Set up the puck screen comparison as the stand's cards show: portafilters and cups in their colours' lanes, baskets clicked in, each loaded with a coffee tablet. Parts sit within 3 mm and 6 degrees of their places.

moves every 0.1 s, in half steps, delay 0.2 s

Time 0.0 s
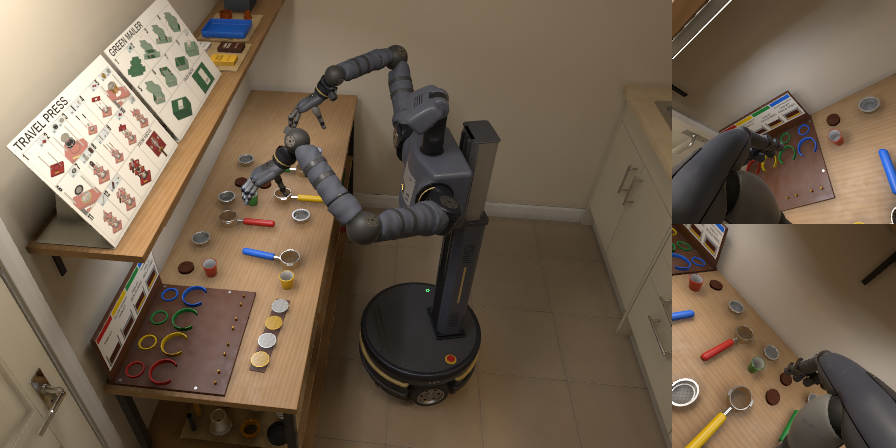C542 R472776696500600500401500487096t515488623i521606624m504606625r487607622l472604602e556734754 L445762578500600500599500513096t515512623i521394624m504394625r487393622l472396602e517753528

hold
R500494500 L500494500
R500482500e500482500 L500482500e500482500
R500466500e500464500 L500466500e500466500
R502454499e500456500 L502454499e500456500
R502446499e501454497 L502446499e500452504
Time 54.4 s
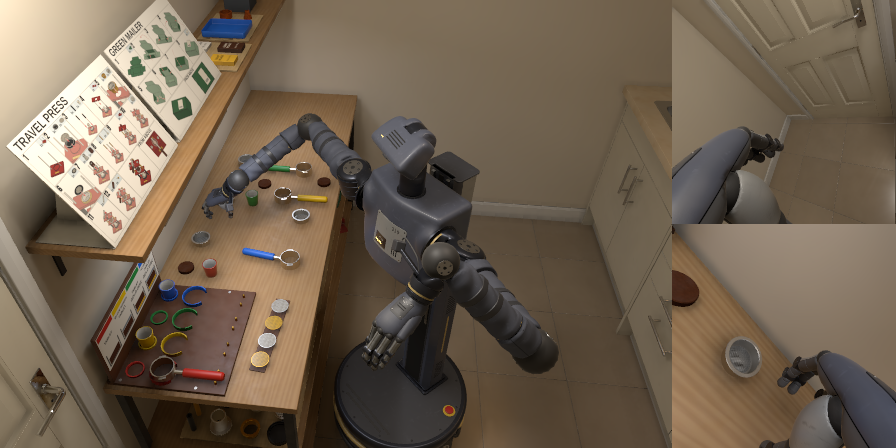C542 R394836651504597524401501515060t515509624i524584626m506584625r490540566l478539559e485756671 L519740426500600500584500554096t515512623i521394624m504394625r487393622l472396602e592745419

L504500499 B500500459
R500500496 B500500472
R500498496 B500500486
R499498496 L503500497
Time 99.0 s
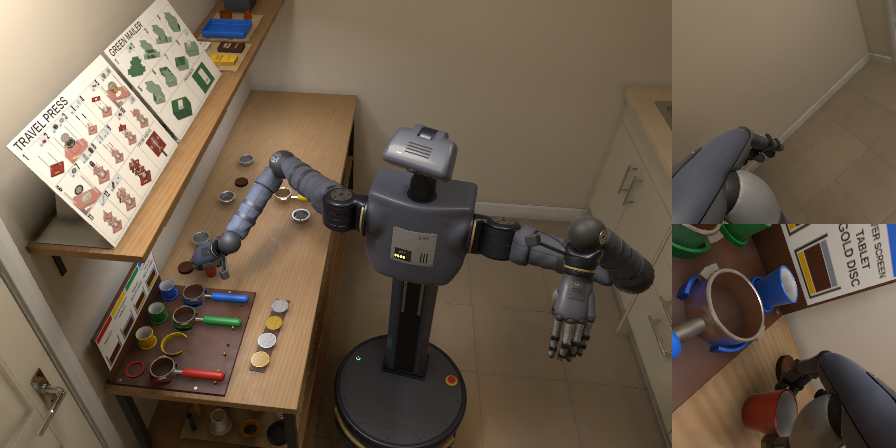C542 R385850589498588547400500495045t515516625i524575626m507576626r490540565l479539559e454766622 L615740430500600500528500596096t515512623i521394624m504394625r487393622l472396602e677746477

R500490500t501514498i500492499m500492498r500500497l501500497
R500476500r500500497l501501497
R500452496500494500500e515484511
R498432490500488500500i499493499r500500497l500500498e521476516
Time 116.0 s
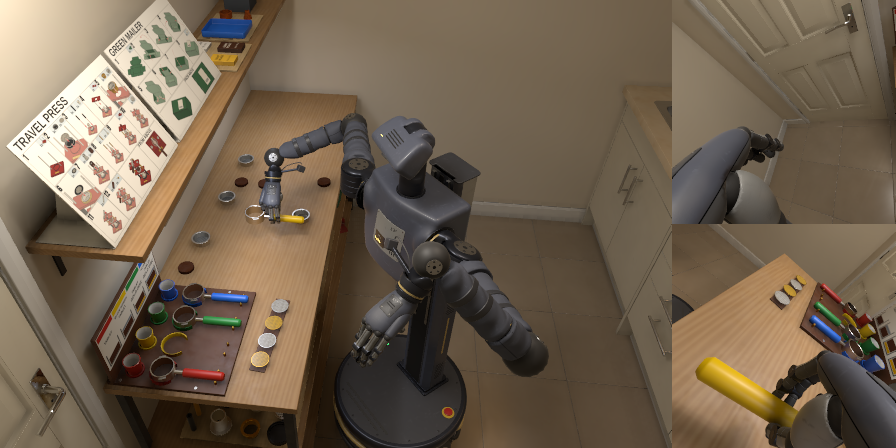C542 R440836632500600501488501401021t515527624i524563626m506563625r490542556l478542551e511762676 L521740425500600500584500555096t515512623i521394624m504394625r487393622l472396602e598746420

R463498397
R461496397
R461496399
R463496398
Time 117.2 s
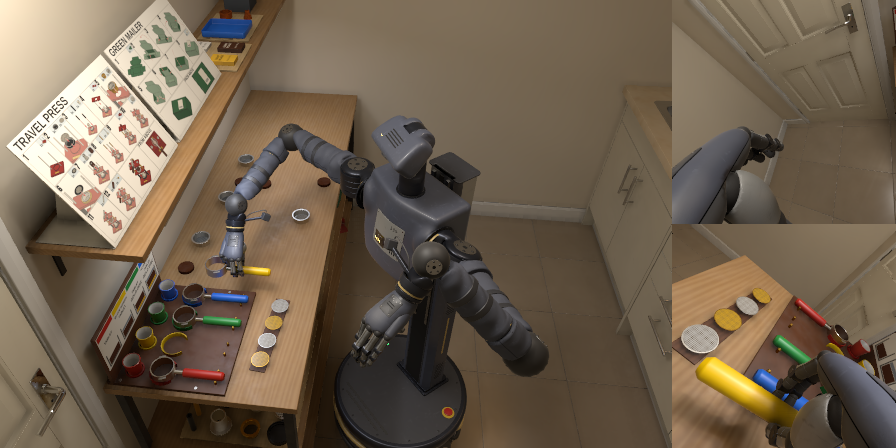C542 R414836562501600501488501401021t515527624i524563626m506563625r490542556l478542551e456759651 L521740425500600500584500555096t515512623i521394624m504394625r487393622l472396602e598745420

R461496397e442498415
R461498399i497488496m500491497r500501500e447500411
R463498398e453504406
R463496398e458502401
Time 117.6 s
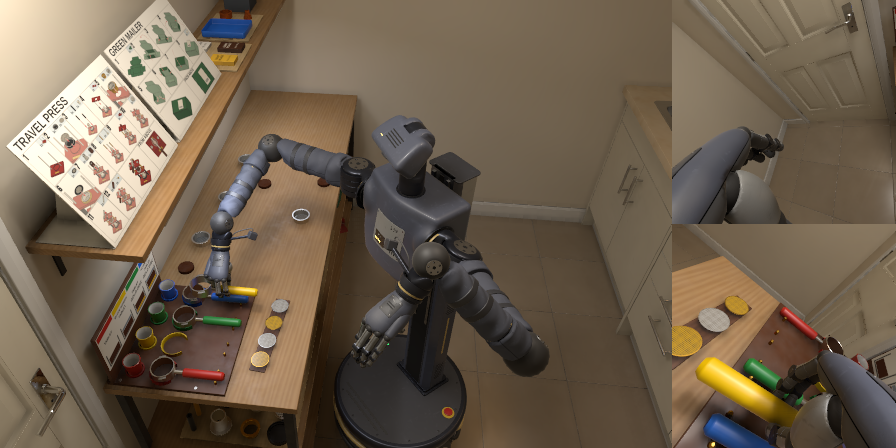C542 R406836543501600501488501401021t515527624i524563626m506563625r490543556l478542551e442759632 L521740425500600500584500555096t515512623i521394624m504394625r487393622l472396602e598746420

R463500398e465508398
R461506399e473516395
R465518404e482524398
R466530412e489538399
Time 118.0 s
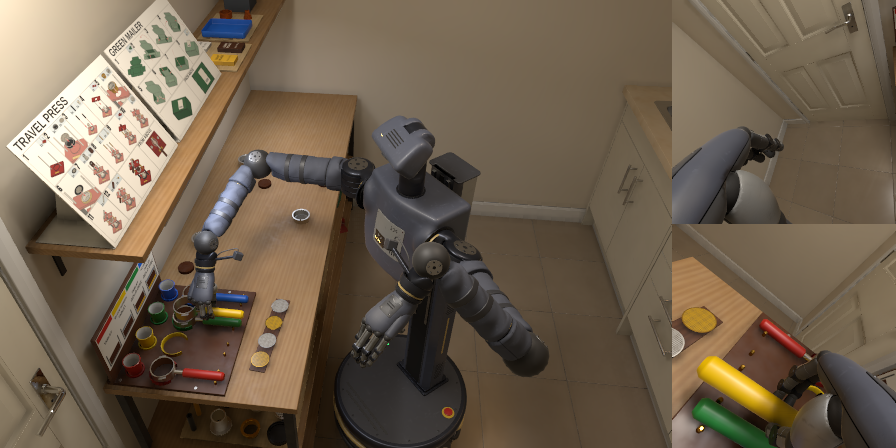C542 R397838518501600501488501401021t515527624i523563626m506563625r490543556l478542551e434761609 L521740425500600500584500555096t515512623i521394624m504394625r487393622l472396602e598746420

R476540437e497542420
R486542465e502536450
R493528488e505522479
R500512500e503510497
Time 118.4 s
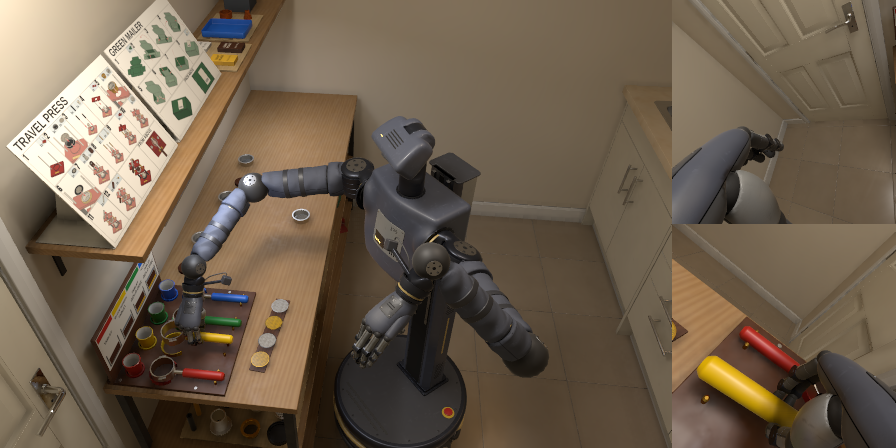C542 R393845506501600501488501401021t515527624i523563626m506563625r490543556l478542551e433769592 L520740425500600500584500555096t515512623i521394624m504394625r487393622l472396602e598746420

hold
hold
hold
hold
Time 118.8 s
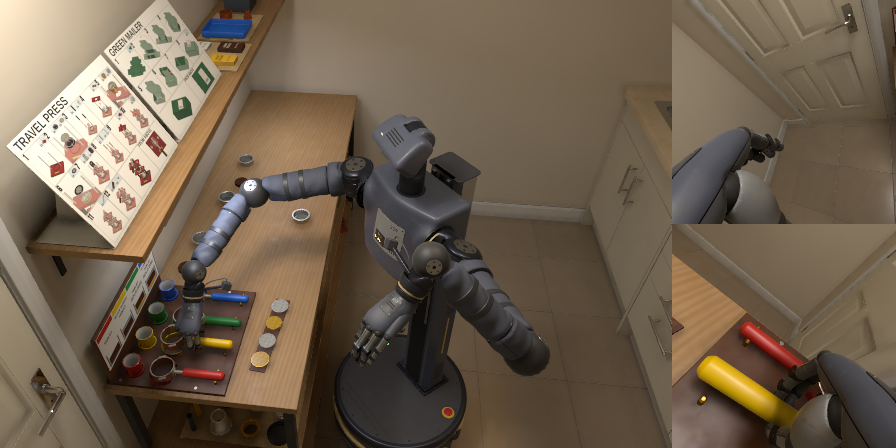C542 R393847505500600500488500401021t515527624i523563626m506563625r490543556l478542551e433771591 L521740425500600500584500555096t515512623i521394624m504394625r487393622l472396602e598745420

hold
R499496503
hold
hold
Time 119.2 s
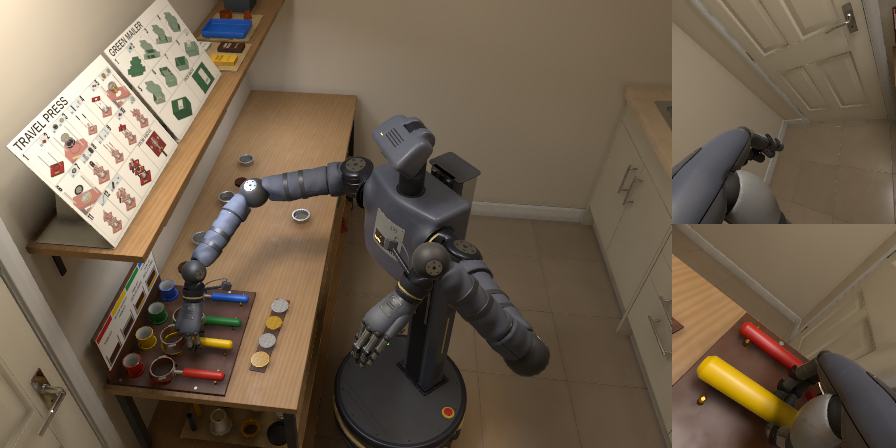C542 R392847506500600500488500401021t515527624i523563626m506563625r490543556l478542551e433771591 L521740425500600500584500555096t515512623i521394624m504394625r487393622l472396602e598745420

hold
R501506502
R501514502
R501514502
R500512500
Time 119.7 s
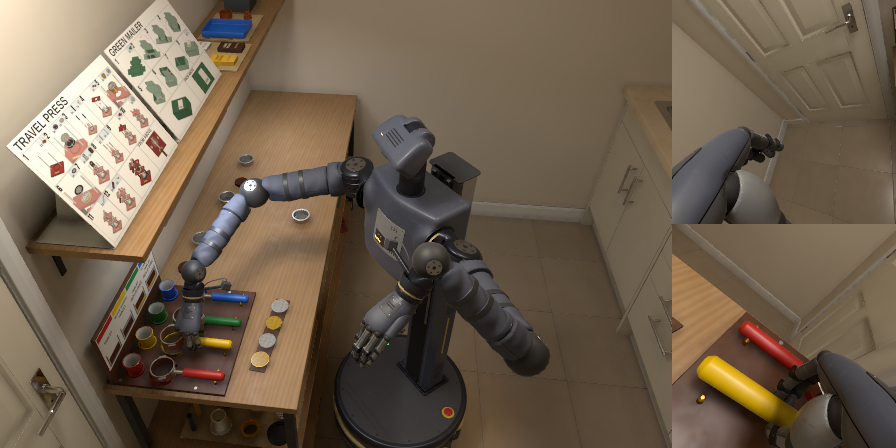C542 R392849506500600500488500401021t515527624i523563626m506563625r490543556l478542551e434772591 L521740425500600500584500555096t515512623i521394624m504394625r487393622l472396602e598745420

R500510500
R502510499
R502510499
R501510502
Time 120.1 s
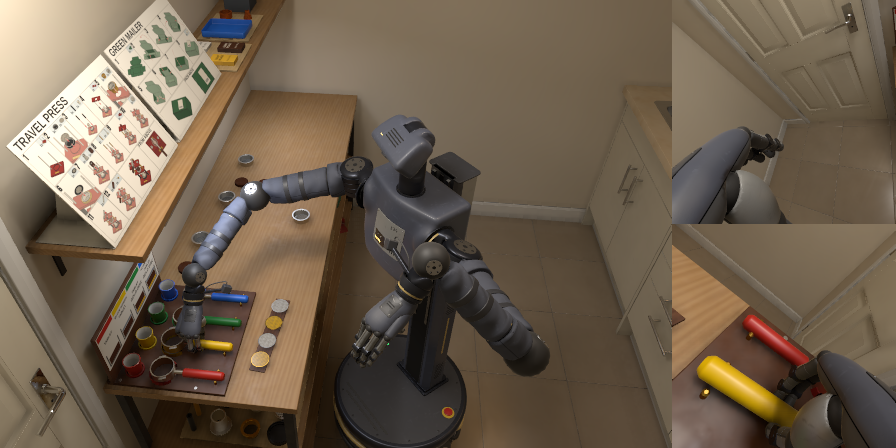C542 R392852506500600500488500401021t515527624i523563626m506563625r490543556l478542551e434774590 L521740425500600500584500555096t515512623i521394624m504394625r487393622l472396602e598745420

R501506502
hold
hold
R500500500t501511497i500494498m500495498
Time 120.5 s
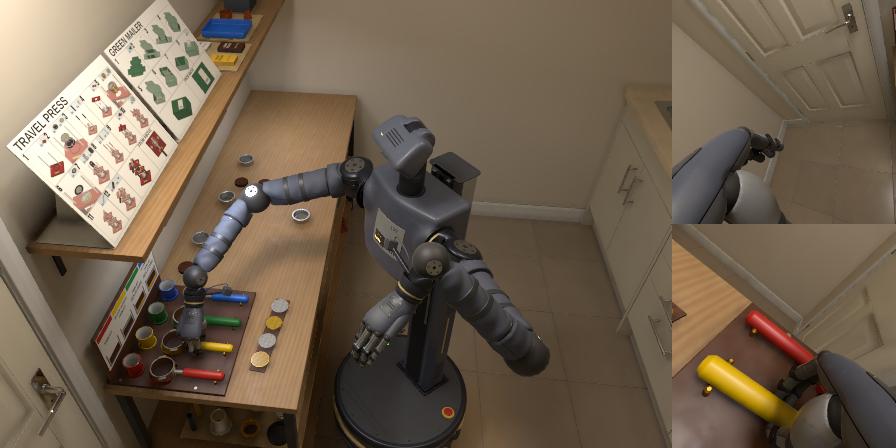C542 R392854506500600500488500401021t515527624i523563626m506563625r490543556l478542551e434775590 L521740425500600500584500555096t515512623i521394624m504394625r487393622l472396602e598745420

Rt501500500i500499500m500499500
R500498500t500499500i500502500m500502500
Rt500498500i499503500m500503500
Rt500497500i499504500m500504500
